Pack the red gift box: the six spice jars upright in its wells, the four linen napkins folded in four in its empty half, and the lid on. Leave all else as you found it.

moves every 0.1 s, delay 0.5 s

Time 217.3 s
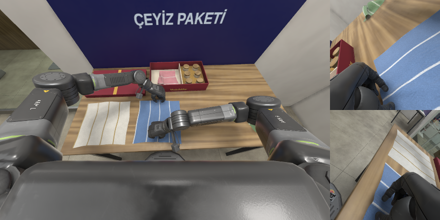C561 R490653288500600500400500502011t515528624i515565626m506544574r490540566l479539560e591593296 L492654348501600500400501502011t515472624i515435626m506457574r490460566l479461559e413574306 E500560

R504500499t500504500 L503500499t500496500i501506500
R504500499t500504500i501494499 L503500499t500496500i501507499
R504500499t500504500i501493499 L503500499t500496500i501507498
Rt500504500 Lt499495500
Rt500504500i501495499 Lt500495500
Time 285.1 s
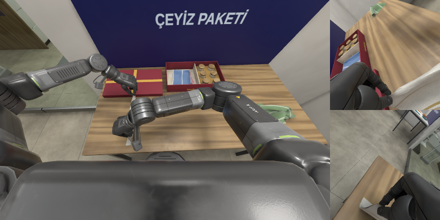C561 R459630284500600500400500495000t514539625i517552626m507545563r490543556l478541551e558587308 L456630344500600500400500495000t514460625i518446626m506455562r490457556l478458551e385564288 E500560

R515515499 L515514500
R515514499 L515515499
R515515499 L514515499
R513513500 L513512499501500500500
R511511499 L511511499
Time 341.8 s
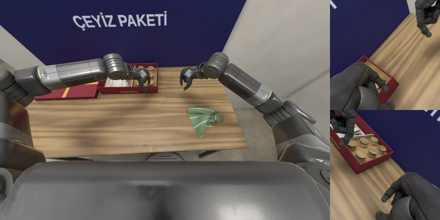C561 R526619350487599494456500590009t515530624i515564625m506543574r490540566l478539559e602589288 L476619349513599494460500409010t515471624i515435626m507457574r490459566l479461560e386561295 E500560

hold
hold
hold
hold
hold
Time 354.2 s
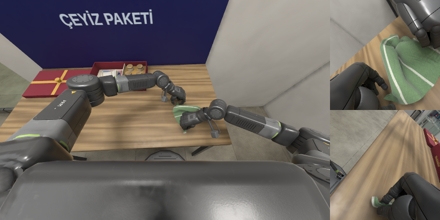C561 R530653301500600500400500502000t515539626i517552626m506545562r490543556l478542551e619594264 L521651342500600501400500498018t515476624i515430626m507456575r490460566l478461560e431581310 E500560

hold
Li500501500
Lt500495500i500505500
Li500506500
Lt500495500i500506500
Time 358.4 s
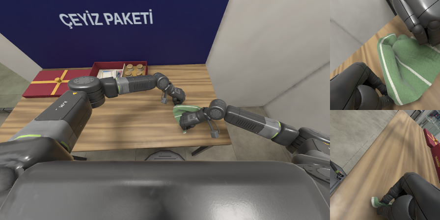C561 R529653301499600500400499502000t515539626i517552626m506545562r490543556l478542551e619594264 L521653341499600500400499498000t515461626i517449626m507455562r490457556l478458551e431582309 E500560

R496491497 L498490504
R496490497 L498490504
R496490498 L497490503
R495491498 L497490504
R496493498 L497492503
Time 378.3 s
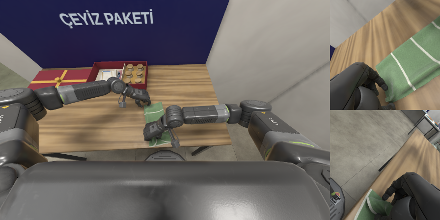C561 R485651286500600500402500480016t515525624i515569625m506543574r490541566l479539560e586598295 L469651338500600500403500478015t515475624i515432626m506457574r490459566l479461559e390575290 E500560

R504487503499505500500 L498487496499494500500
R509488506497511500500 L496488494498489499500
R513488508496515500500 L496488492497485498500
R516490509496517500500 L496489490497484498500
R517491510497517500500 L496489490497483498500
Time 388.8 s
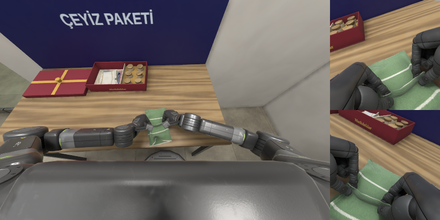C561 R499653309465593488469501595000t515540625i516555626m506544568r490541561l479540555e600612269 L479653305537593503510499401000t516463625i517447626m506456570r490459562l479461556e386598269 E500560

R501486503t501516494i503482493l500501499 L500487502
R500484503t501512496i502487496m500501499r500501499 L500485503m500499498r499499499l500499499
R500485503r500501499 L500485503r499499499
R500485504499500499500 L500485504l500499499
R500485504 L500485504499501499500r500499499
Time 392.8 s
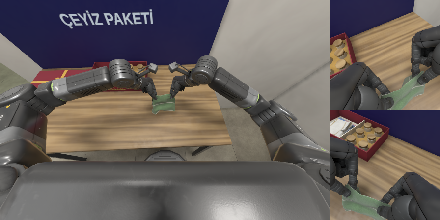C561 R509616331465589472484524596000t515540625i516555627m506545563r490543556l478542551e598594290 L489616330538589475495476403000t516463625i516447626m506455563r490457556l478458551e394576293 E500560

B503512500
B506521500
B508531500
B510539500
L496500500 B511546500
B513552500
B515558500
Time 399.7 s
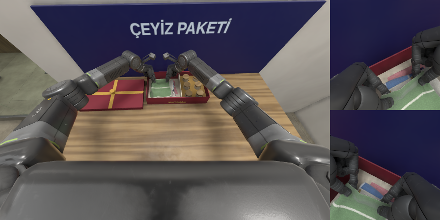C561 R504638380464590476487521597000t515540625i516555627m506545563r490543556l478542551e571592303 L484638380537590477491479403000t516463625i516447626m506455563r490457556l478458551e415582304 E500560

R500500502 L500500502
R500500500 L500499500501500500500
hold
hold
hold
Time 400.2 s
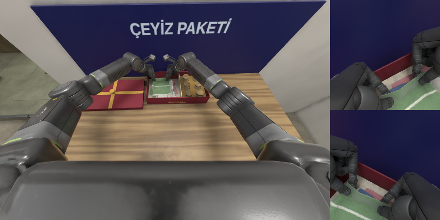C561 R504641386464591481487515598000t515540625i516555627m506545563r490543556l478542551e567592304 L483641385537591483491485402000t516463625i516447626m506455563r490457556l478458551e419584304 E500560

hold
hold
R501498498 L501498498
hold
L501498499
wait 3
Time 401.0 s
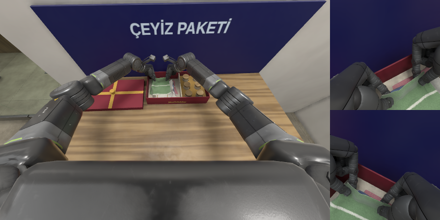C561 R504642387464592483487513598000t515540625i516555627m506545563r490543556l478542551e567592304 L483642386537592484492486401000t516463625i516447626m506455563r490457556l478458551e419584305 E500560

R500499499t501511496i502488496m500500501 L500500499t501479492i504521491l500500501
R500500500t501504498i501495498m500499504r500499503l501499502 L500500500t500488495i502511495m500501504r500501502l501501502
Rt500495499i499505499m500500507r500499504l500499504 L501500501t500501499i500496499m500500506r500502506l501502505
R500500501t500490499i499509499m500499509r500498508l501498508 L501500501t499507500i498486501m500502508r500502509l501502507
Rt500489500i499510499m500499507r500499504 L500500501t499509500i499489499m500500504l500501506
R501500501t500493500 Lm500500502r500500504
R500499501t500498500i500503500m500500502r500500502 L500500501t500503500i500498499m500500502l500500502
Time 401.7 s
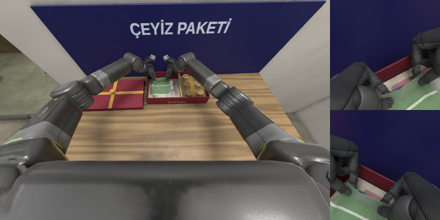C561 R504642386464592483487513598000t515540625i516555626m506545563r490543556l478542551e567592304 L484642386537592484492486401000t516463625i516447626m506455563r490457556l478458551e419584305 E500560

R500500501 Lm500500502r500500501
Rr500500502 Lt500499500i499500500m500500502
Rr500500502 Li500501500m500500502
hold
hold
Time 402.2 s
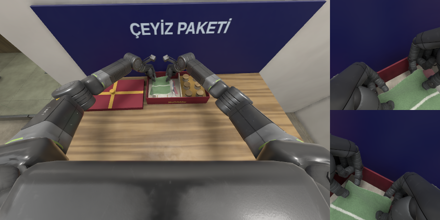C561 R504642387464592483487514598009t515529624i515564625m507543573r490541563l479539559e566592304 L484642387537592484492486401010t515471624i515436625m506456571r490460565l479461559e420584305 E500560

R500496499 L500497499
R501493500 L500494500
R501488501 L500491501
R501486500 L501489500
R500483499 L501488500
R501481498 L500487500
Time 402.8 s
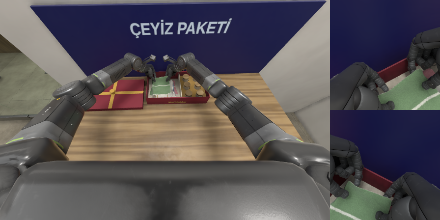C561 R504643388464592483487513598010t515529624i515565625m507544574r490541566l479539559e565592304 L484643388537592484492486401009t515471624i515436625m506457574r490460566l479461560e421584305 E500560

R502477497e509491504 L499484499e496491503
R504473494 L499482497
R508472490 L499479495
R513473486501498499500 L499478494
R523479480502496498500 L497477492
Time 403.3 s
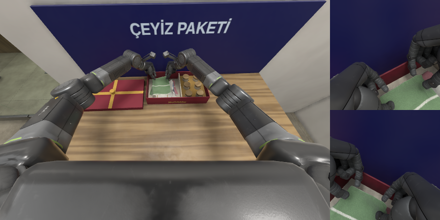C561 R504637388464592483487513598010t515529624i515565625m507544574r490541566l479539559e566590305 L484638388537592484492486401009t515471624i515436625m506457574r490460566l479461560e420583306 E500560

R530486475503494497500 L494479490500501501500
R536490472503493496500 L486482486502504503500
R537490472504492496500 L479485482504507504500
R537489472504492496500 L474488478505509505500
R535489472504492496500 L473490478505509505500
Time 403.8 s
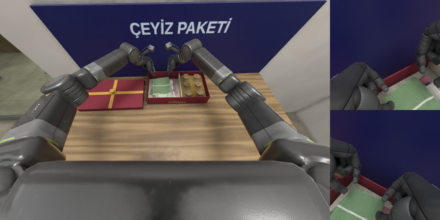C561 R508624384465592484486512598010t515529624i515565625m507544574r490541566l479539559e574587305 L483629387537592484492486401009t515471624i515436625m506457574r490460566l479461560e417578306 E500560

R535489472504492496500 L472491478505509505500e470491483
R536490473504492496500 L472491478505509505500
R537489473504493496500 L472490478505509506500
R536490472503493496500e534487474 L473491478504509506500
R536489472504493496500 L473491478504509505500
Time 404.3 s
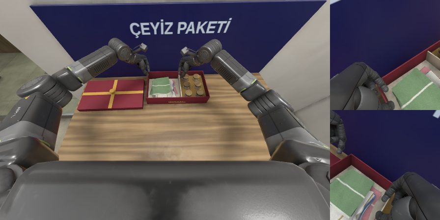C561 R526619371474595487475507597010t515529624i515565625m507544574r490541566l479539559e594588296 L473622379530595486483491402009t515471624i515436625m506457574r490460566l479461560e405575302 E500560

R535490474504493496500 L474491479504509505500
R529491478503494496500 L478492482504507504500
R521494483502495497500 L484494487503505503500
R511496491 L491497492
hold
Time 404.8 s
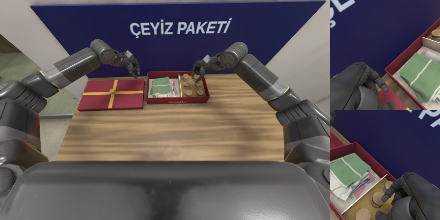C561 R544614358482598491463502593010t515529624i515565625m507544574r490541566l479539559e612584284 L459618369519598491469497405009t515471624i515436625m506457574r490460566l479461560e390571292 E500560

R501499500
hold
L500498500500501500500
L500498499
hold
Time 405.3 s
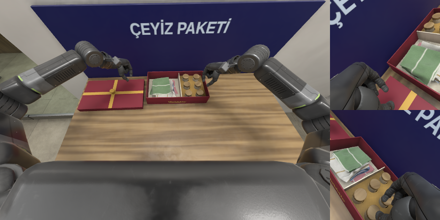C561 R555611350487599494456499590010t515529624i515565625m507544574r490541566l479539559e623579273 L450615363513599495460501408009t515471624i515436625m506457574r490460566l479461560e382569284 E500560

hold
hold
hold
L499500499
hold
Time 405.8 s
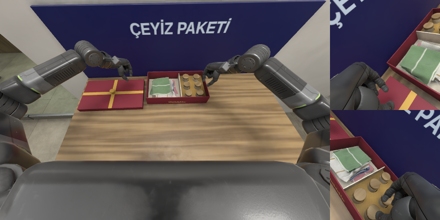C561 R556612350487599494456500590010t515529624i515565625m507544574r490541566l479539559e623579273 L450615363513599495459500409009t515471624i515436625m506457574r490460566l479461560e382568284 E500560

L499499499
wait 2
Lt500501501i500498501m500500501
Lt500510502i500488502m499499509
Lt500524502i501475502m498486534
Lt500533499i504467499m499464546
Lt500531497i508472497m499443538
Lm502457517
Lm502474502
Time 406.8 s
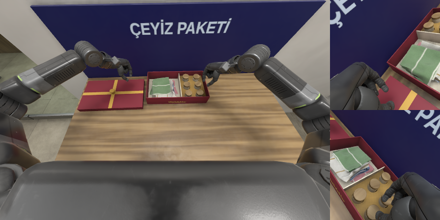C561 R556612350487599494456500590010t515529624i515565625m507544574r490541566l479539559e623579273 L450615363513599495459500409010t515471624i515435625m506457574r490460566l479461560e382568284 E500560

Lm501488499
hold
R502499498 L497500499500499501500t500492501i500504501m500507500
R507500496500499499500 L490503499500498501500t500486501i500510501m500512500
R514502494501497499500 L480507499501497502500t500486501i500513501m500512500
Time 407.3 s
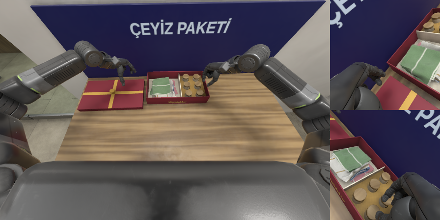C561 R556612350487599494456500590010t515529624i515565625m507544574r490541566l479539559e623579273 L450615363513599495459500409094t515509624i522396625m505406626r490460566l479461560e382568284 E500560

R520503493501496498500 L471511499502496503500t500489500i500511500m500511500
R524504492501496498500 L465513498502495504500t500495500i500510500m500505500
R526504491502495498500 L462514498501495505500t500496500i500503500m500505500
R527504491502495498500 L463514499501495505500i500503500m500503500
R526504491501495498500 L465514499502495504500t500496500i500499500m500502500
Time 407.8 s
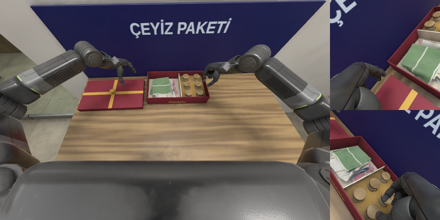C561 R557612349488599494455500589010t515529624i515565625m507544574r490541566l479539559e624578271 L447616363512599495461500408082t515501625i523403626m506404625r490460566l479461560e381569282 E500560

R526504491501496498500 L469514499502495503500t500499500m500501500
R526505491501496498500 L474513499501496503500t500498500i500500499m500502500
R526504492502495498500 L479512499500497502500t501491500i500505500m500506500r500500498l500500498
R526505492502495498500 L481512499500498502500t500501500i500502500m500501500r500501500l501500500e497498495
R526505491501495498500 L482513499501498502500m500499500r500500501
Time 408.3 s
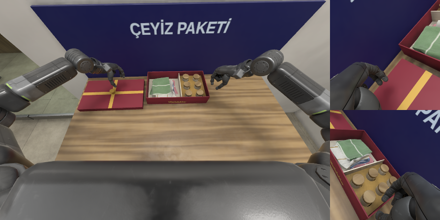C561 R569614346491600496449499586010t515529624i515565625m507544574r490541566l479539559e629575263 L432623363506600498468500405065t515493625i523413626m506413625r490460566l479461560e377569276 E500560

R526505491501496498500 L485513499501498501500r500500501l500500501
R526504491501496498500 L488514499500498501500
R526504491502495498500 L493513499
R524504492501495498500 L498512499
R519503494501497498500 L500510499
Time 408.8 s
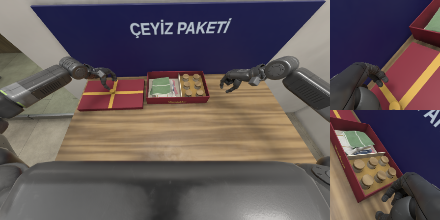C561 R582617342495600498442499581010t515529624i515565625m507544574r490541566l479539559e633570255 L418630363501600499474500403055t515487625i523416626m506417625r490460565l479461559e374569272 E500560

R512502496500498499500 L500506500
R506501498
hold
hold
hold
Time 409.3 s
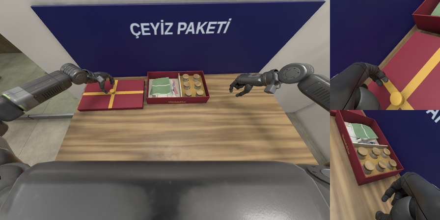C561 R595620338499600500435499576010t515529624i515565625m507544574r490541566l479539559e636564248 L413637363500600500476500403062t515492625i523415626m506415625r490460566l478461560e374571271 E500560

hold
hold
R499499500
hold
R499499500
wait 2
L500502499t500495500i500504500m500505500
L500504500
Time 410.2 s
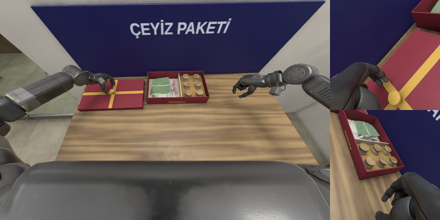C561 R598620337499600500434500575010t515529624i515565625m507544574r490541566l479539559e636564247 L413638363500600500476500403062t515492625i523415626m506415625r490460566l478461560e374571271 E500560

L500507500i500504500m500505500
L500508500t500496500i500505500m500504500
L500510499t500496500
L500509499t500495499m500503499r500500499
L500507500t500499500m500501500r499500500
L500505500r499500500
Lt500501500m500499500r500500501
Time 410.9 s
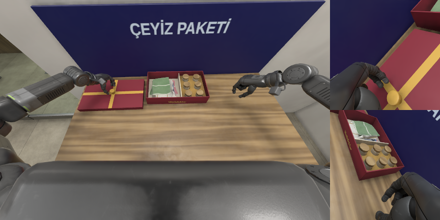C561 R598620337499600500434500575010t515529624i515565625m507544574r490541566l479539559e636564247 L414640363500600500476500403053t515488625i523419626m506420625r490460566l478461560e374572271 E500560

hold
hold
Lt500497500i500503500m500503500
Lt500495500i500505500m500504500r500500499
Li500506500m500504500
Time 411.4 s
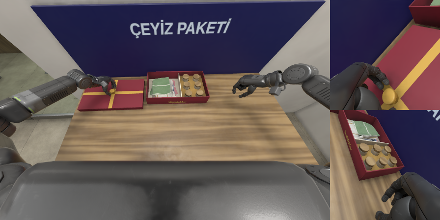C561 R598620337499600500434500575010t515529624i515565625m507544574r490541566l479539559e636564247 L414644363500600500476500403046t515484624i523423626m506423625r490460566l478461560e375574272 E500560

Lt500496500i500506500m500504500
Lt500496500i500506500m500504500
Li500506500m500504500
Lt500496500i500506500m500504500
Lt500496500i500501499m500504500
Lt500501500i500501499m500504500
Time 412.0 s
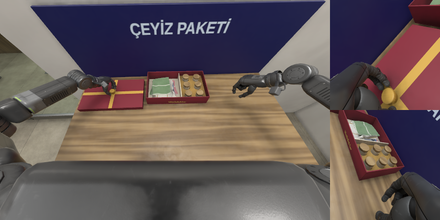C561 R598620337499600500434500575010t515529624i515565625m507544574r490541566l479539559e636564247 L414645363500600500476500403038t515480624i523427626m506426625r490460566l478461560e375574272 E500560

Lm500504500
Li500501500m500504500
Lm500504500
Lm500502500
Lt501488498i499505499m500503499r500500499l501500499
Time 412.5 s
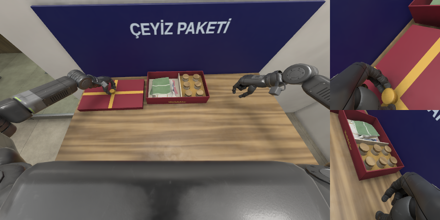C561 R598620337499600500434500575010t515529624i515565625m507544574r490541566l479539559e636564247 L414645363500600500476500403028t515476625i524433626m506433625r490460566l478461560e375574272 E500560

Lt501481496i499508498m500506497r500500497l501500497
hold
Lt501481495i499509497m500508496r500500497l501500497
Lt502478493i498511496m500510495r500500497l501500498
Lt502476492i498512496l500500498
Lt502477493r500500497l500500498
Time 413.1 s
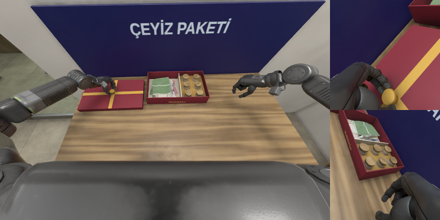C561 R598620337499600500434500575010t515529624i515565625m507544574r490541566l479539559e636564247 L414645363500600500476500403027t515477624i524434625m506437625r490460566l479461560e375574272 E500560

Lt502477493m499510496l500500498
Lt502476492r500499497l500499498
hold
hold
Lr500499499l500499498
hold
